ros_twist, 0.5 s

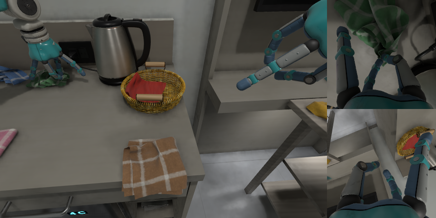R 449 -120 318, 50 30 -82, 55 62 56, 16, tips 0 -15 123, 91 0 113, 0 14 123, -96 0 108. L 550 474 172, 10 4 -99, 91 41 11, 0, tips 0 9 124, 85 0 117, 0 -4 123, -76 0 122. Base. Head 13 41. Camera 159 18 442, 73 16 -66, 22 -98 0

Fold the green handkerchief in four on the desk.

right_twist: {linear: {x: 0.000, y: 0.000, z: 0.000}, angular: {x: 0.00, y: 0.00, z: 0.00}}
right_gripper: {position: 0.016}
right_thumb: {thumb_x: 0.000, thumb_y: 0.000, thumb_z: 0.000}
right_index: {index_x: 0.000, index_y: 0.000, index_z: 0.000}
right_middle: {middle_x: 0.000, middle_y: 0.000, middle_z: 0.000}
right_ring: {ring_x: 0.000, ring_y: 0.000, ring_z: 0.000}
left_twist: {linear: {x: -0.043, y: -0.013, z: 0.047}, angular: {x: 0.00, y: -0.06, z: 0.11}}
left_gripper: {position: 0.000}
left_thumb: {thumb_x: 0.000, thumb_y: 0.000, thumb_z: 0.000}
left_index: {index_x: 0.000, index_y: 0.000, index_z: 0.000}
left_middle: {middle_x: 0.000, middle_y: 0.000, middle_z: 0.000}
left_ring: {ring_x: 0.000, ring_y: 0.000, ring_z: 0.000}
cmd_vel: {linear: {x: 0.000, y: 0.000}, angular: {z: 0.000}}
head: {pan: 0.00, tilt: 0.00}
